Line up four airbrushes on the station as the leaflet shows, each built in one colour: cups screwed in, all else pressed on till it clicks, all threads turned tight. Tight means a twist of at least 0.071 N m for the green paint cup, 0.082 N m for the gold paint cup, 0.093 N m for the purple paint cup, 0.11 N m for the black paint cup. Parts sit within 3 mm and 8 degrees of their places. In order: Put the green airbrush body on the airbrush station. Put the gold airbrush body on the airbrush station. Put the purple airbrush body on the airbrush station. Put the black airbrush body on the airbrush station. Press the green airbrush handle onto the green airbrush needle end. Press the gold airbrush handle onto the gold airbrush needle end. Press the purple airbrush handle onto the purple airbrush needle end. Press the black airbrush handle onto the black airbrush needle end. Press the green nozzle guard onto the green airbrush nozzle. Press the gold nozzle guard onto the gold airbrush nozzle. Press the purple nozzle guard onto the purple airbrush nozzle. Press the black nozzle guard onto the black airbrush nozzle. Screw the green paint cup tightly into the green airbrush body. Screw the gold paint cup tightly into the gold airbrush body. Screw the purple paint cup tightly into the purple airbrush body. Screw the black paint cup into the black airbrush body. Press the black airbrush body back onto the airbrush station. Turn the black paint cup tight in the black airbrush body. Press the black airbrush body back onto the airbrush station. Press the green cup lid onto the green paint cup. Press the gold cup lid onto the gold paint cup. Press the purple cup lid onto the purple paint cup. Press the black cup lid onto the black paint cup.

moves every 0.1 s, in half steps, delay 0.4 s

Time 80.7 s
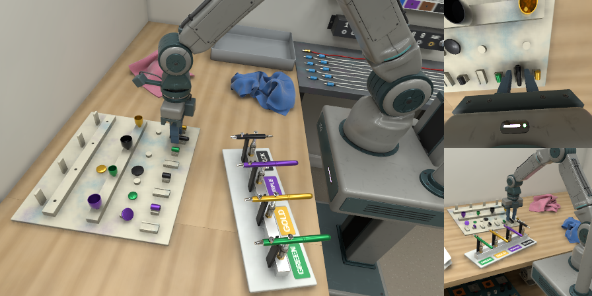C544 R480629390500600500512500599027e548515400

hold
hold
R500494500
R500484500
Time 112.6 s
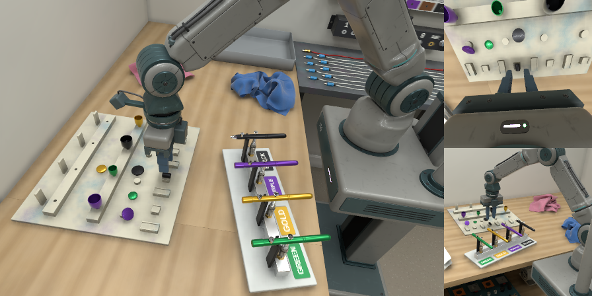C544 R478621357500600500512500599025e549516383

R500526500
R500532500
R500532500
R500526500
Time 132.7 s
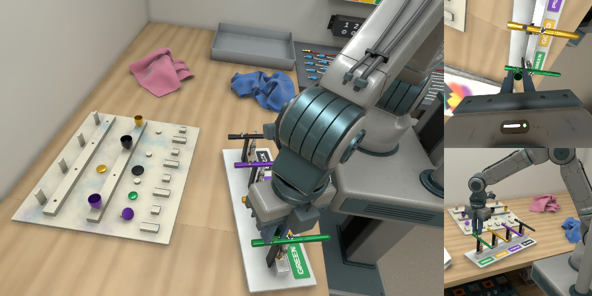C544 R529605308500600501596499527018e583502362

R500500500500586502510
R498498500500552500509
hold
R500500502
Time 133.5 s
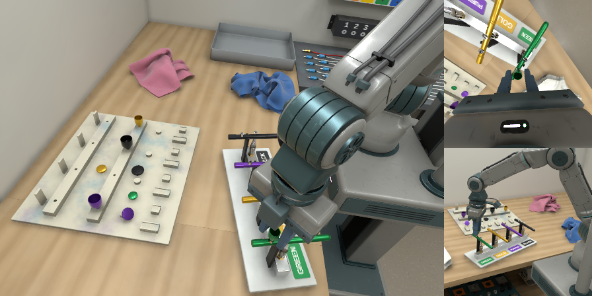C544 R529605308501600501567500426027e589503355

R500500500500454500500
R500500500500420500500
R500500502500406500500
R500500500500404500500
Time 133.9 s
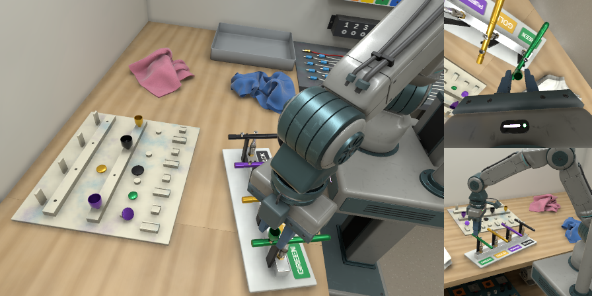C544 R529605308501600501568500426027e589503355

R500500500500402500500
R500500500500402500500
R500500500498402498500
R500500500498404498500
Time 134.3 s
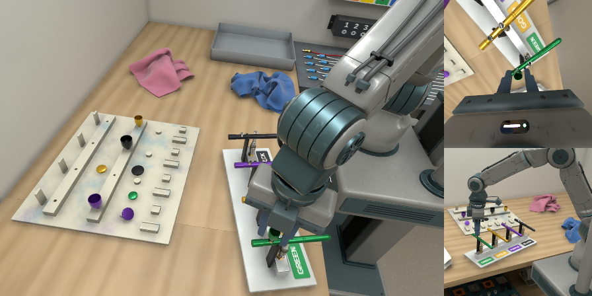C544 R529605308500600501594500465027e587503357

R500500502500404500500
R500500500500402500500
R500500500500402500500
R500500500500402498500
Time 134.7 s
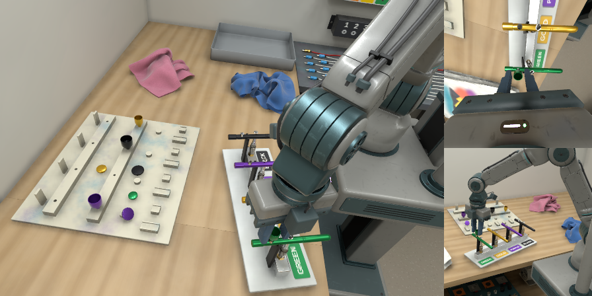C544 R529605308500600501594499534027e584502360

R502500500498404498500
R500500500498404500500
R500500502500402500500
R502500502500402500500
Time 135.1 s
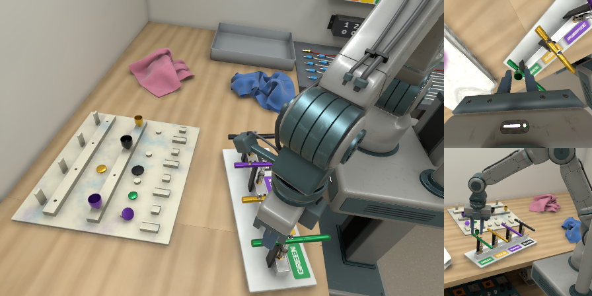C544 R529605308500600501550499587027e581502363

R500500500500404500500
R500500500500404500500
R500500500500402500500
R500500500500402498500
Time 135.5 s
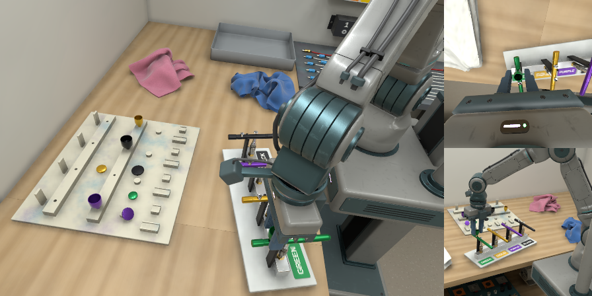C544 R529605308500600501483499598027e578502366

R500500502500402498500
R500500500500404500500
R500500500498404500500
R500500500498402500500
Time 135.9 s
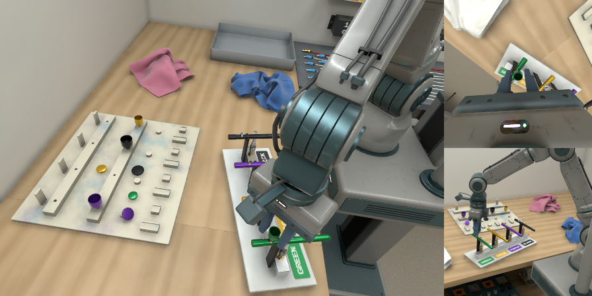C544 R529605308500600501423500564027e574503369

R500500502500402500500
R502500500500404500500
R502500500500404498500
R500500500500402500500
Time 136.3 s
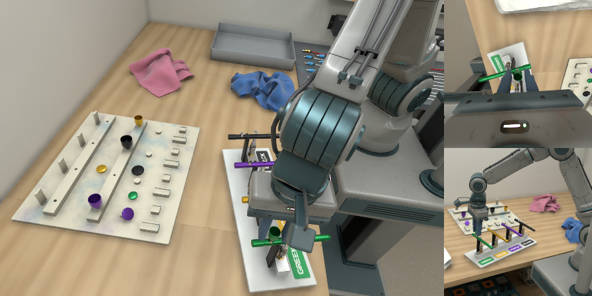C544 R529605308501600501400501500027e570504372

R500500500500402500500
R500502500500402500500
R498502502498404500500
R500500502498404498500
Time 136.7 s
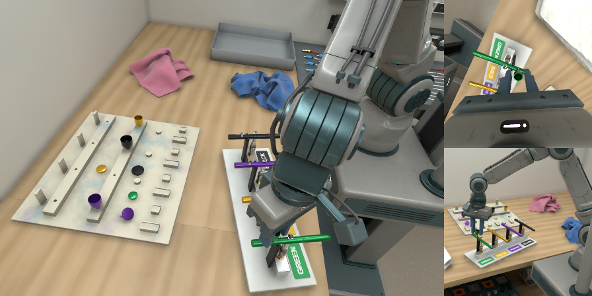C544 R529605308501600501424502436027e566505375

R502500500500404498500
R500500500500402500500
R500500500498402500500
R500500502498404500500
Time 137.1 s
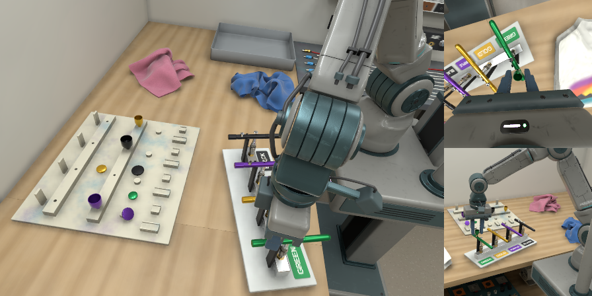C544 R529605308500600501483501401027e561507379

R500500500500422500500
R500500500500456500500
R500500500500486500483
hold
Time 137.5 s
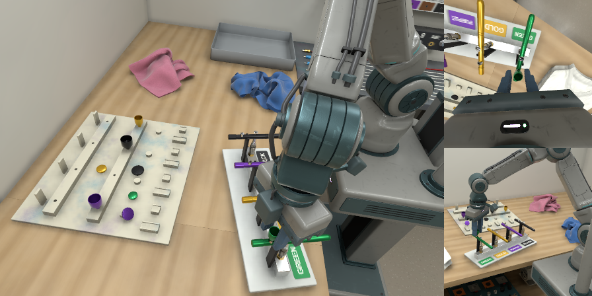C544 R529605308500600501551501414027e556510383

hold
hold
R500500500500518500500
R500500500500554500500
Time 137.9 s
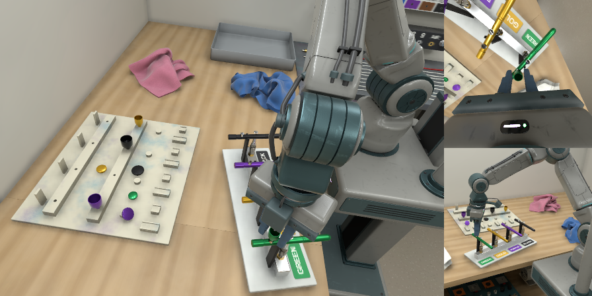C544 R529605308500600501579501438018e553512385

R500500500500584500500
R500500500502596500500
R500500500502598500500
R500500500500598502500
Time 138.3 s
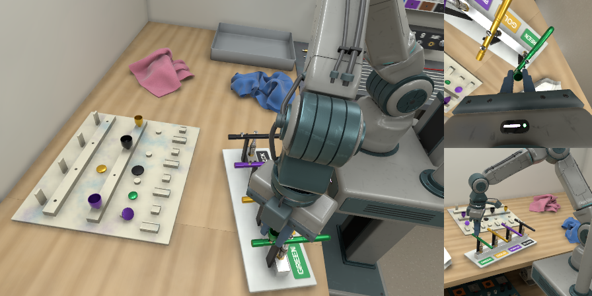C544 R529605308500600501576501435018e553512385

R500500500500596502500
R500500502502596500500
R500500502502598500500
R500500502502598500500
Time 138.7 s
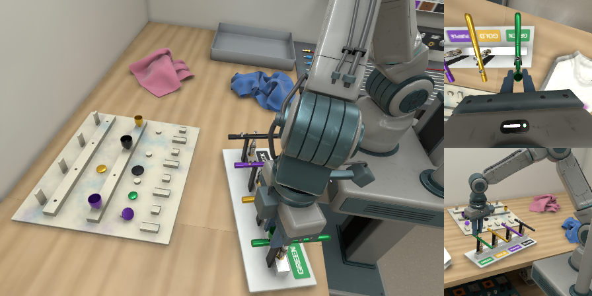C544 R529605308501600502521501402018e558509381

R500498502502596500500
R500498500500596500500
R500498500500598500500
R500498500500598500500
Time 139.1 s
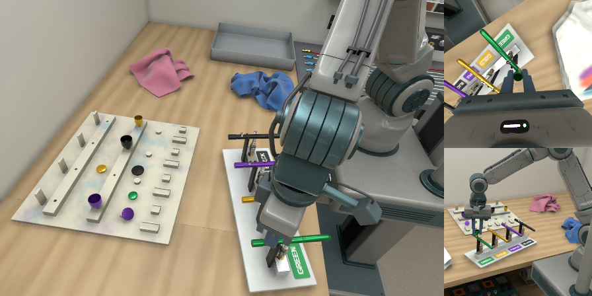C544 R529605308501600501446501416018e564506377

R500498500500598500500
R500498500500596500500
R500498500502596500500
R500498500502598500500
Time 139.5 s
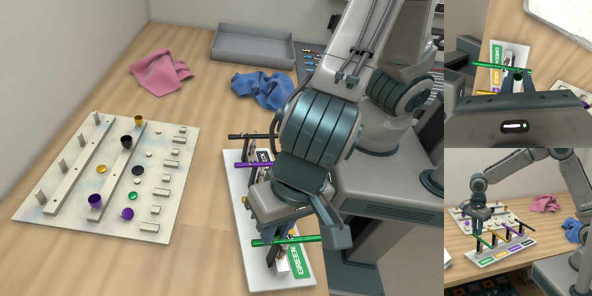C544 R529605308501600500407501462018e568504374

R500498500500598502500
R500498500500596502500
R500498500500596500500
R500498500500598500500
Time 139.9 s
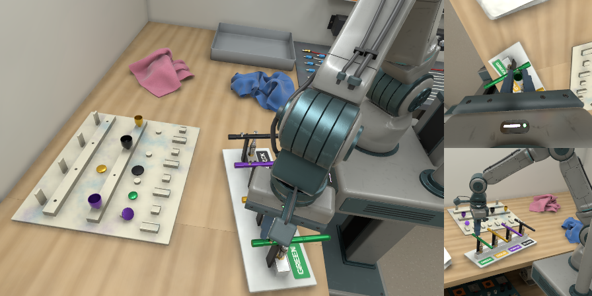C544 R529605308501600501408500539018e572503371

R500498500500598500500
R500498500500598500500
R500498500500596502500
R500498500500596502500
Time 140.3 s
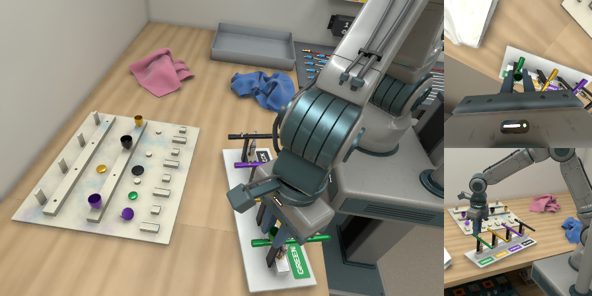C544 R529605308500600500454500589018e576502368

R500498500500598500500
R500498500500598500500
R500498500500598500500
R500498500500598500500
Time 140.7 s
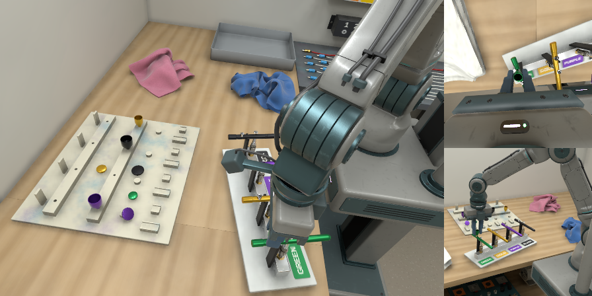C544 R529605308499600501522500597018e579502365

R500498500500596500500
R500498500500596500500
R500498500500598500500
R500498500500598502500
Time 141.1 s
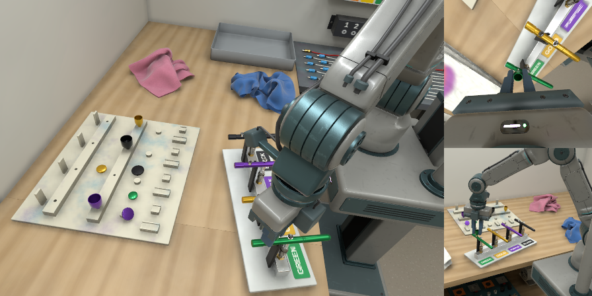C544 R529605308500600501580499560018e582502362

R500498500500596502500
R500498500500596500500
R500498500500598500510
R500498500500574500509
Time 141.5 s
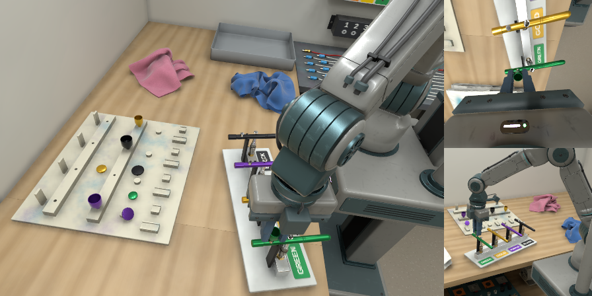C544 R529605308500600501600500494018e585503359

R500498500500536500500
hold
hold
hold
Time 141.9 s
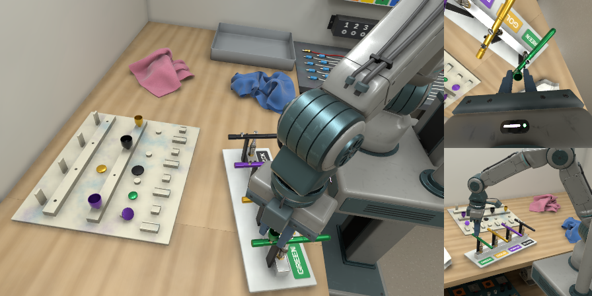C544 R529605308501600501579500438022e588503356

R500500502500490500500
R500500502500456500500
R500500502500422500500
R500500500500406500500
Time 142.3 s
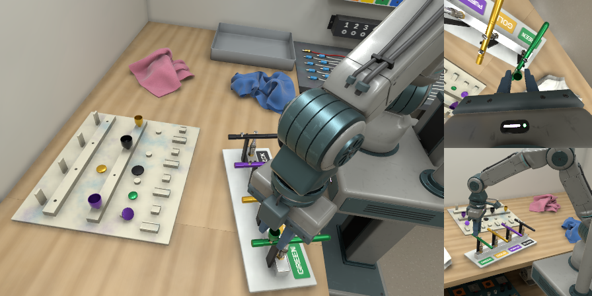C544 R529605308501600501568500426027e589503355

R500500500500404500500
R500500500500404500500
R500500500500402500500
R500500500498402498500
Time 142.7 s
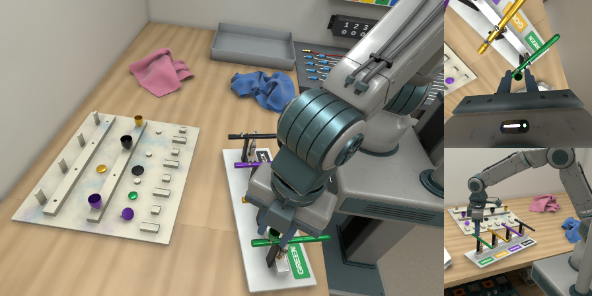C544 R529605309501600501590500456027e588503356

R500500500498402498500
R500498502500404500500
R500498500500404500500
R500500500500402500500
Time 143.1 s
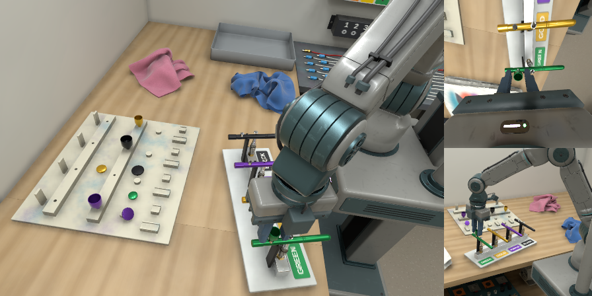C544 R529605308500600501597500524027e585502359

R500500502500402498500
R502500502500402498500
R500500500498404500500
R500500500498404500500
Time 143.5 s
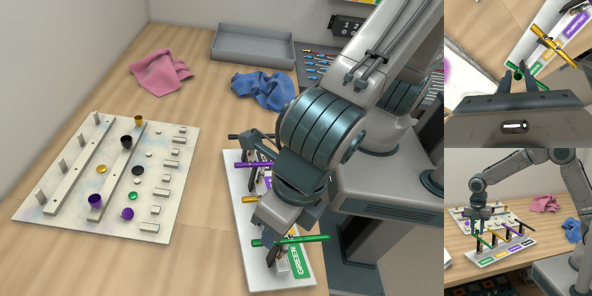C544 R529605308500600501559499581027e582502363

R500500502500402500500
R500500500500402500500
R500500500500404500500
R500500500500404500500
